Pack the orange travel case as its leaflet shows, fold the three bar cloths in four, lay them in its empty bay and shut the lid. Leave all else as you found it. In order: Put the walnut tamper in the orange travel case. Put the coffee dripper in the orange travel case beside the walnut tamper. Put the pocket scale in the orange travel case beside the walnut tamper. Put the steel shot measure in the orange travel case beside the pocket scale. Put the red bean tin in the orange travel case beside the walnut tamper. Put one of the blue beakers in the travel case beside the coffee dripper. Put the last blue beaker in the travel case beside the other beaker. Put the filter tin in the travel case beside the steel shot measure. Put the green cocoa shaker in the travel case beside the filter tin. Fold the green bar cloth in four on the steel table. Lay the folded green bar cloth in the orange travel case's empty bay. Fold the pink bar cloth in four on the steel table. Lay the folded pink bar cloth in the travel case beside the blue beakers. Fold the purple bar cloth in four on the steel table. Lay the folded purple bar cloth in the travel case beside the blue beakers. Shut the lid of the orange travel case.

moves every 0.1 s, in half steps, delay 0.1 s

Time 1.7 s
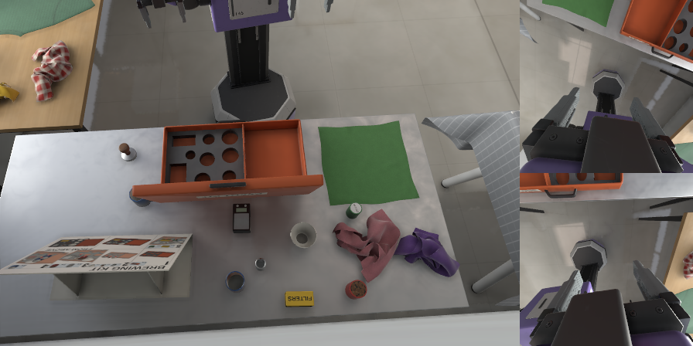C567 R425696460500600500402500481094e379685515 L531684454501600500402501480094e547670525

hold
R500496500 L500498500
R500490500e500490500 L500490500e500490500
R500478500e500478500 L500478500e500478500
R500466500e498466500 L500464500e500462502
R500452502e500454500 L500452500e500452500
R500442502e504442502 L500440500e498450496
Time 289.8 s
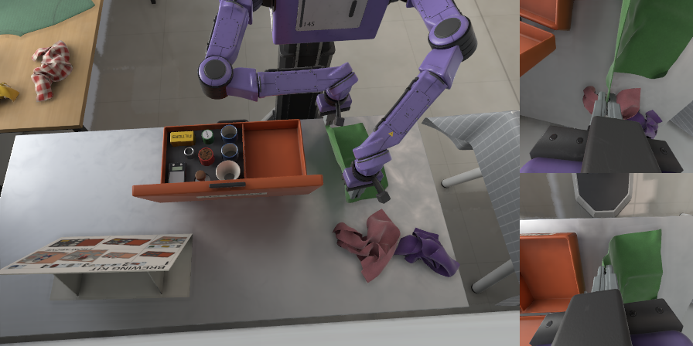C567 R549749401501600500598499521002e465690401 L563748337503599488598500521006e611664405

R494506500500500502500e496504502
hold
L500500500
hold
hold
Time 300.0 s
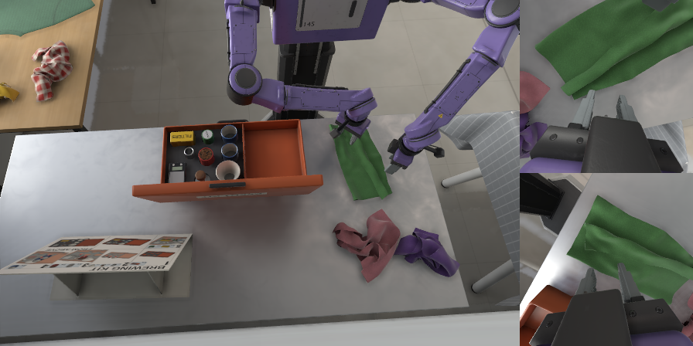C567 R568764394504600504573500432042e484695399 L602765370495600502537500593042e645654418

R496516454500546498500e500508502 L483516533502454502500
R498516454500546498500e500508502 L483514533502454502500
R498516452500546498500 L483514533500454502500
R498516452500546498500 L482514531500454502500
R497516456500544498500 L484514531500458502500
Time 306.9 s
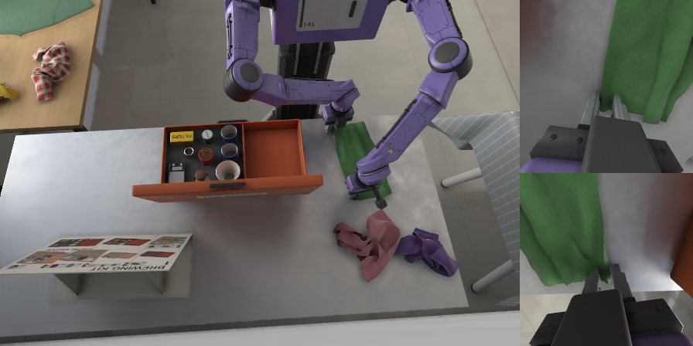C567 R560777411500600500402500480026e484689398 L573777348500600500598500520025e619680404

R504504500 L504504500
R506504500500500500495 L506506500500500500496
R506504502
R506504502500500500495 L506504500500500500494
L506504500
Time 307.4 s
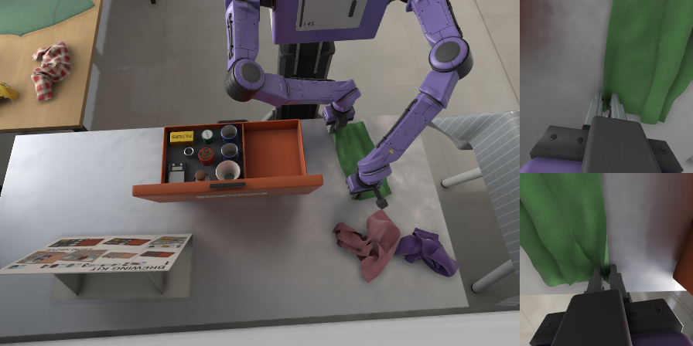C567 R561777411500600500402500480012e485689398 L574777348500600500598500520011e619680404

R504504500500500500496 L506504500500500500497
R506504500 L506504500
R506504500500500500497 L506506500500500500497
R506504500 L506504500
L506504500500500500497
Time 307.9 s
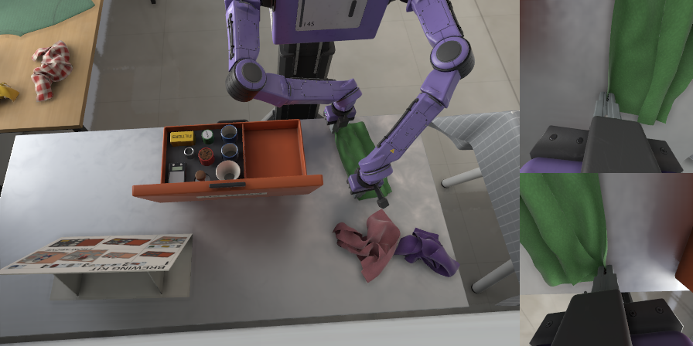C567 R562777411500600500402500480003e486689398 L575778349500600500598500520003e620679404

hold
R502504500502500502497
hold
hold
R500504500500500500500
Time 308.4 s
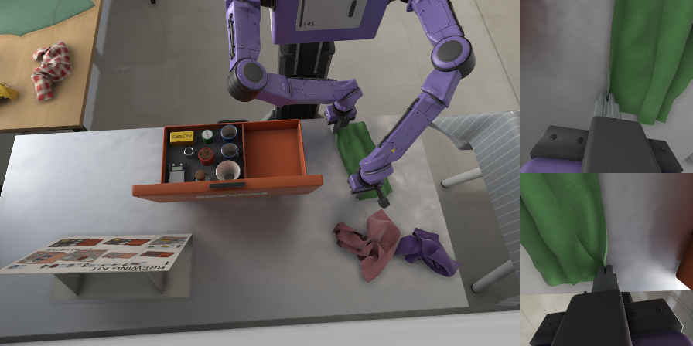C567 R562777411500600500402500480003e487689398 L575778349500600500598500520003e621679404

hold
hold
hold
R502496500 L504498500
R506488500 L506490500
R510476503 L510476501
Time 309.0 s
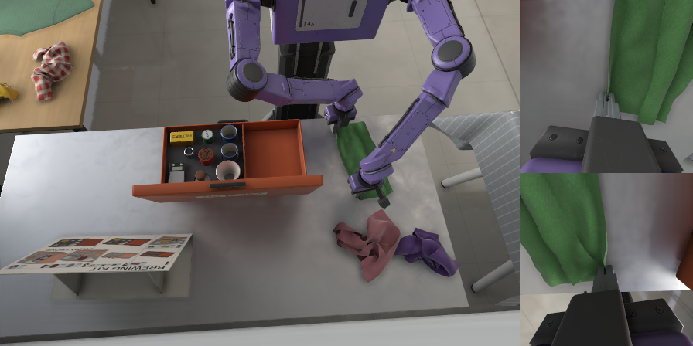C567 R563777411500600500402500480003e487689398 L576777349500600500598500520003e621679405

R514464503 L512462501
R516450505e508472497 L518448501
R519442508e510468497 L522442504502500502500
R526438506e516466497 L526438504
R532440506e524468500 L532438504
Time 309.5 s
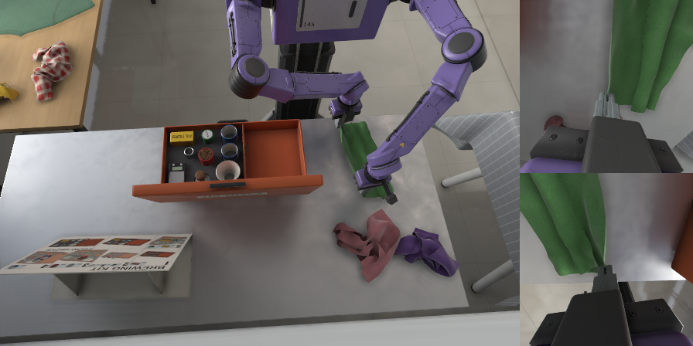C567 R566767412500600500402500480003e489683397 L579768349500600500598500520003e626672406

R538442507e530470500 L536442505e539462515
R542444507e534472501 L540444507e541462517
R545448509e538474503 L543448509e543470519
R547448510e542474505 L547446510e544468521
R549450510e542476505 L551450510
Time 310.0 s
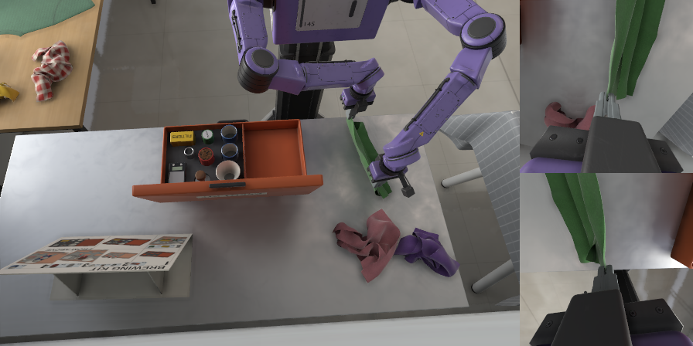C567 R575756414500600500402500480003e496677398 L588756351499600500598501520003e635664410

R549450510e542476507 L552450508
R551450510e545474509 L552450508
R549452510e545474511 L549452510
R549450510e541478511 L549450510
R547450510 L550450508
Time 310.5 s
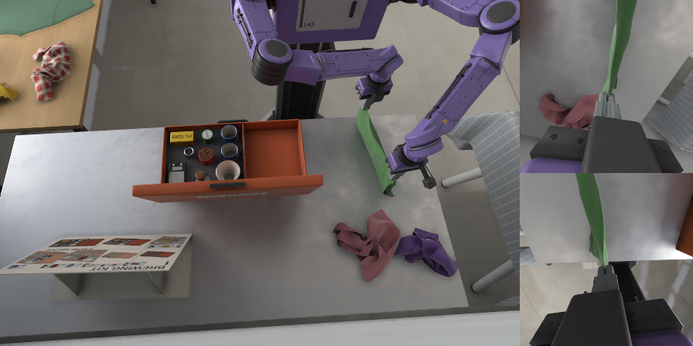C567 R585746416500600500402500480003e505672400 L598746353499600500598501520003e644659415

R545456509 L546454507
R538462507 L538462507
R530470504 L530470506
R522478504 L522478504
R514486503 L514486501
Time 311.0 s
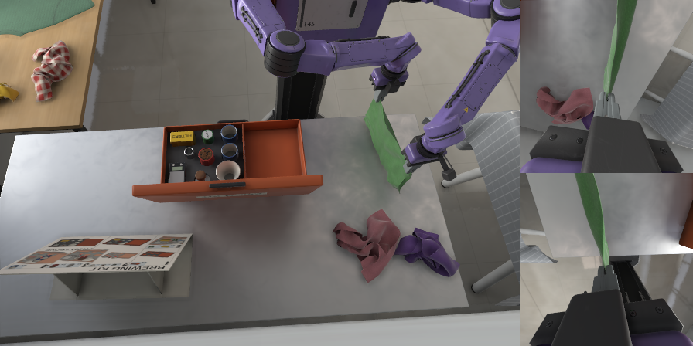C567 R592738417500600500402500480003e511668402 L606738354499600501598501520003e649655420

hold
hold
hold
hold
hold
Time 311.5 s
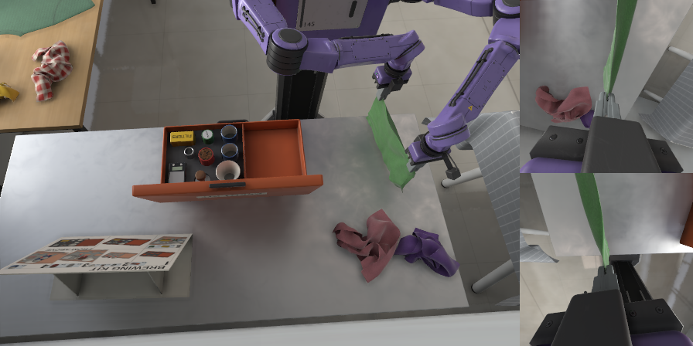C567 R593737418500600500402500480003e512668403 L607737354499600501598501520003e650655421

hold
hold
hold
hold
hold
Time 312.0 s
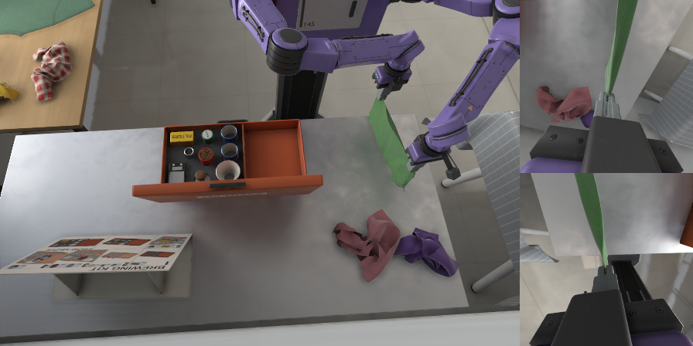C567 R593737418500600500402500480003e512668403 L607737354499600501598501520003e650655421

hold
hold
hold
hold
hold
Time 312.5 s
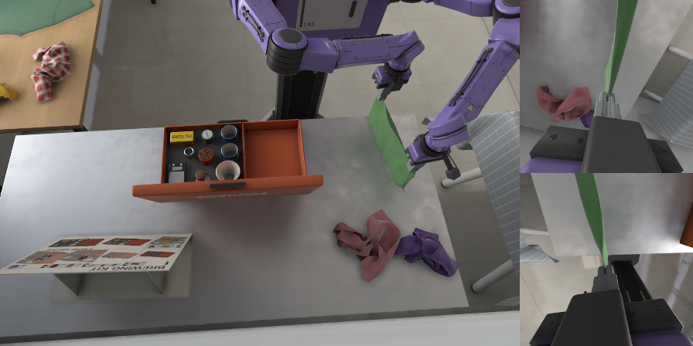C567 R593737418500600500402500480003e512668403 L607737354499600501598501520003e650655421

hold
hold
hold
hold
hold
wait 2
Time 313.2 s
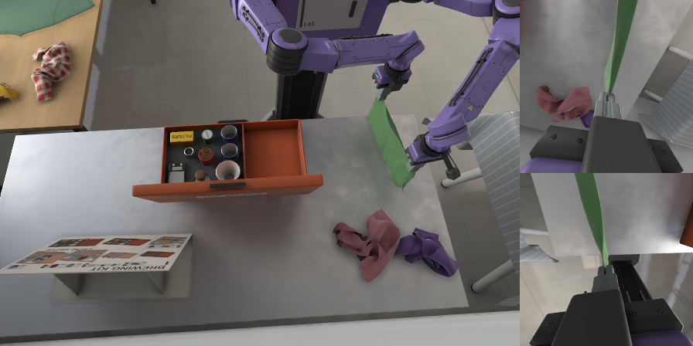C567 R593737418500600500402500480003e512668403 L607737354499600501598501520003e650655421

hold
hold
R498508500 L496506500498500500500
R494514498e494516496 L492512497498500498500
R488524495 L486522495
R483530491 L483528491500500496500
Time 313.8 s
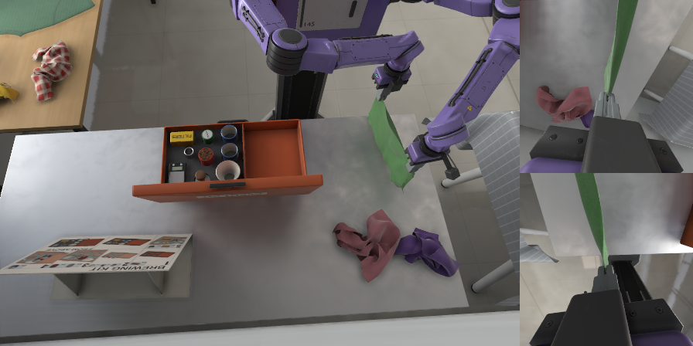C567 R593739417500600500402500480003e511669402 L606739354500600500598500520003e649655420

R477538488500500498500 L475536488500500496500
R471544486502500496500 L467540485498500494500
R465546485503502492500 L461544485498500494500
R457546485503502492500e443536484 L457544483501500492500
R455544485501500492500 L453544484501500492500e448530468
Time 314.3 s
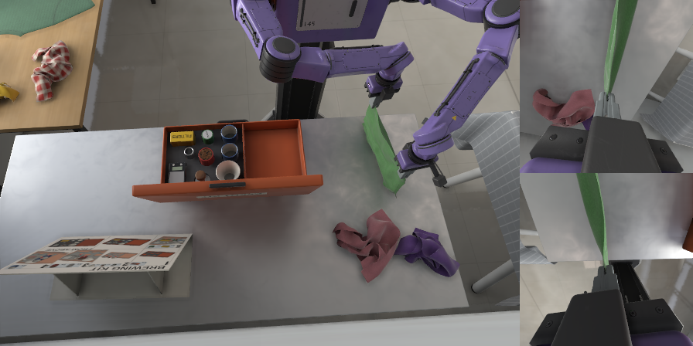C567 R588747415502600501402503481003e504674400 L600746351503600500598497520003e641658414

R453542486501500492500 L453544486501500492500
R453544488501500492500 L453544488501500492500
R453542490501500492500 L455544491500500494500
R454544493503500492500 L452542492501500492500
R454544493503500492500 L452544492501500492500
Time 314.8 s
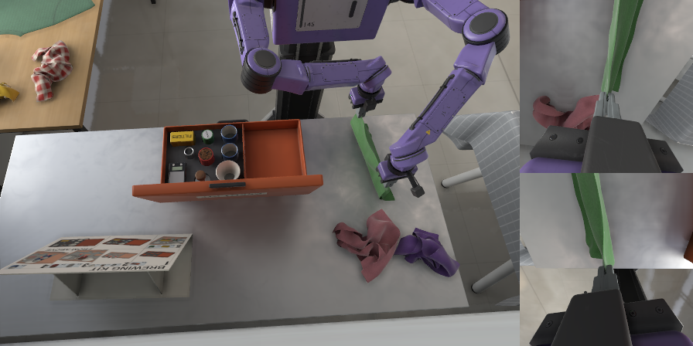C567 R578756412508600502402509481003e492680397 L591755348509600502598491520003e630664408

R452544492503500492500 L452544492501500490500
R452544492503500490500e440532503 L455544491501500490500
R452544492501500490500e435536507 L454544493501500490500
R454544493501500490500e433540511 L456544493501500490500
R454544493501500488500e437534513 L456544493501500490500
